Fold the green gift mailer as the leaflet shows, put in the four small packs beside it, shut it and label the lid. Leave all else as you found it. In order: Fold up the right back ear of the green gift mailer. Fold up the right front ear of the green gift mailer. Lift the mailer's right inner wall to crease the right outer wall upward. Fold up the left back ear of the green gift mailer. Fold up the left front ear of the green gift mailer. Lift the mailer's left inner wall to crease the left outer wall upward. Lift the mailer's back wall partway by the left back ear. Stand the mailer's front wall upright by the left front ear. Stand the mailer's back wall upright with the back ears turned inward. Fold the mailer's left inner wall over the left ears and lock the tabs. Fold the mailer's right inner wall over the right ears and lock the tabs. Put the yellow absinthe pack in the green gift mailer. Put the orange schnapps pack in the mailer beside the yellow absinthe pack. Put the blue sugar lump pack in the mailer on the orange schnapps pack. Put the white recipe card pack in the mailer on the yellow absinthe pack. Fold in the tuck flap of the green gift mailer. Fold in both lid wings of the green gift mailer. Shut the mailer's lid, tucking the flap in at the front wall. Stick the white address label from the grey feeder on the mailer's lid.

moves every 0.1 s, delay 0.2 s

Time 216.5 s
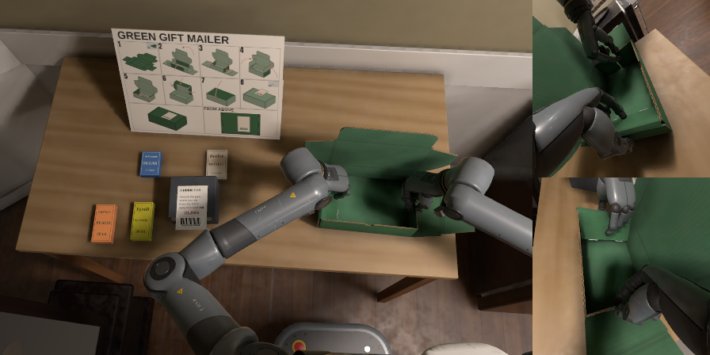C569 R588790340510594467436531570000t514541623i524551623m506545564r487541553e662727275 L533790349484599502404485478021t517480623i526428625m506456575r487460567e448738287

L501515502501500510500
L500512502t501498500
Lt502496500
Lt502494500
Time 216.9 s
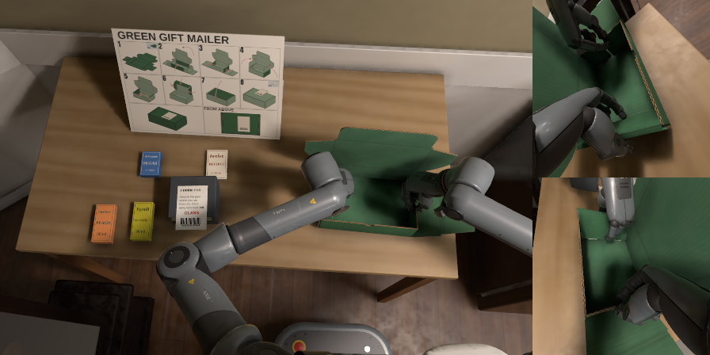C569 R588790339510594468436531570000t514541623i524551623m506545564r487541553e662727275 L533793349466594505408468477025t516483623i526428625m506456575r487460565e454738292

Lr500500503
Lt502498500i500503500
Lt501499500i499506500r500500502
L498507501
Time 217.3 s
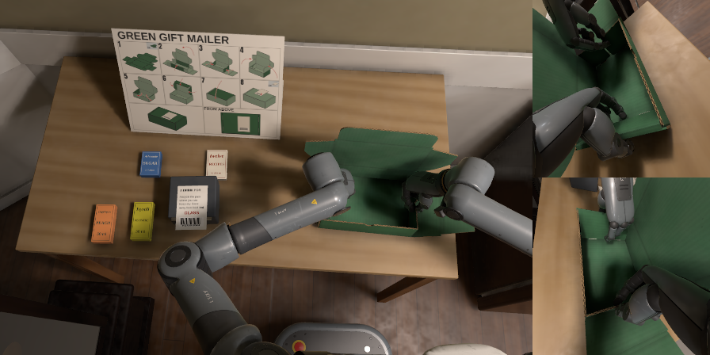C569 R588790339509594467436531570000t514541623i524551623m506545564r487541553e662727275 L533793349466594506408468477025t516483623i526428625m506456575r487460565e455738292

L498506501t501499500i499506500
L498505500499499500500i499506500
L497504500i499506499
L496504500t501492500i499507498
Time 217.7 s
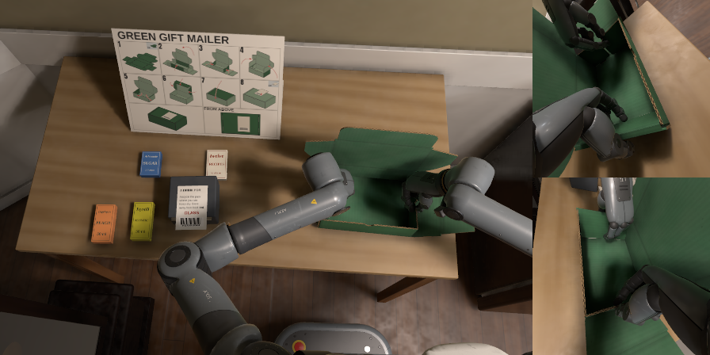C569 R588790339509594467436531570000t514541623i524551623m506545564r487541553e662727275 L533794349466594505408468477024t516485623i525434625m506456575r487459565e454738292

Lt503475495i499521491m500500498r500501498
L496503501t504460488i497532483m500500497r500500497
L495503501t505460485i497531480r500500497
Lt505464485i498521486m500500497r500500497
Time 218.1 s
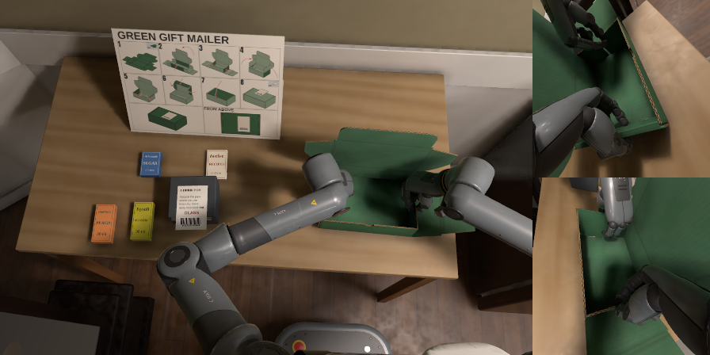C569 R588790340509594468436531570000t514541623i524551623m506545564r487541553e662727275 L532794349465594505408467477007t516476622i524449620m506456574r487458566e454738292

L496502501m500500497r500500497
L495502501m500500497r500500497
Lm500500497r500500497
L495502502i498522485m500500497r500500497
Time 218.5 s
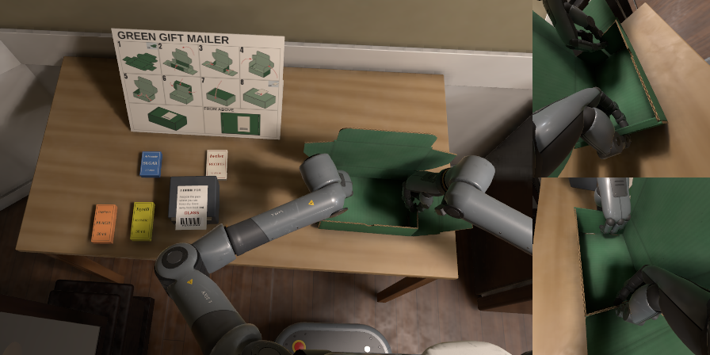C569 R589790340509594466436532570000t513541623i524550622m506545564r486542555e662727275 L532794348467594505408469478001t516472621i524453619m506456570r486455565e453738291

hold
Lm500500497r500500498
hold
hold
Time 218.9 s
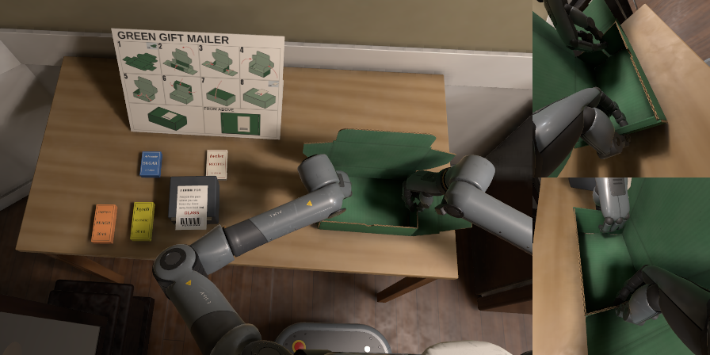C569 R589790340509593466436532570000t513541623i524550622m506545564r486542555e662727275 L531794348467594505407469478000t516471621i524453619m506456567r486454564e452738290

L497501502i498523485m500499498r500501498
hold
hold
L498502503
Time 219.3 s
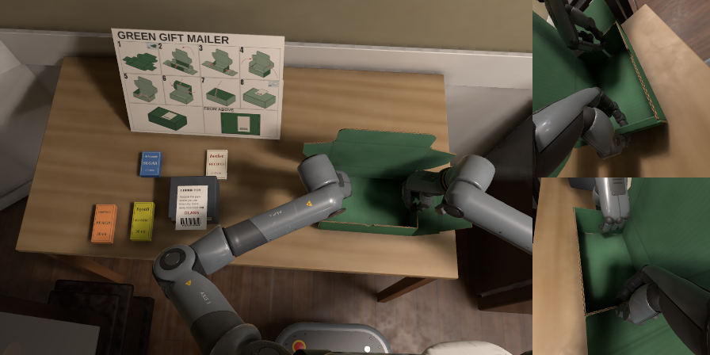C569 R589790340509593466436532570000t513541623i524550622m506545564r486542555e662727275 L531793348467594505408469478001t516471621i524452620m506456564r486453563e452738290

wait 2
L497500502498498495500t505468487i498522486e493497496
L497497502498496488500t505470488i498520487
L497495502498496485500t505471489i498518489
L496493503498498483500t506471489i499514491
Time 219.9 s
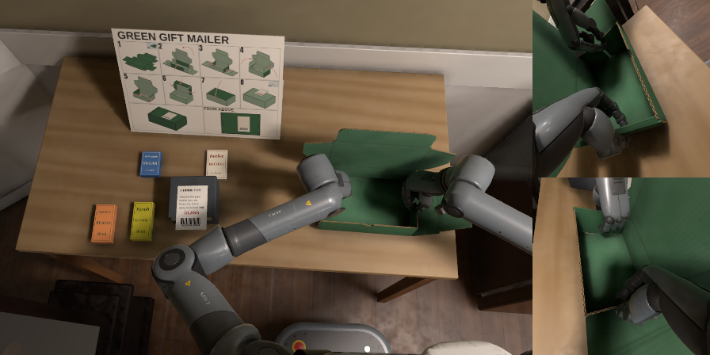C569 R589790340509593466436532570000t513541622i524550622m506545564r486542555e662727275 L531794348471596504407472478001t515472621i524454619m506455563r486452563e451737290

L496491504498498481500i499511493
L496491504498497480500t507470489i499509494
L495492505499497481500t508468489i499506496
R504507497 L494494505499497482500
